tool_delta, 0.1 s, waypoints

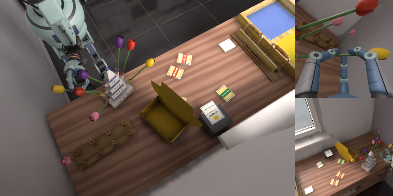R -356 815 349, 16 10 -98, -93 -32 -19, 18, tips 0 -23 146, 21 10 147, -5 3 144. Base. Camera 1007, -3 93 36, 100 3 0

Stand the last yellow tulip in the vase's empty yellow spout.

R495492500500500501485t500500500i498501500m504498498 B501500500
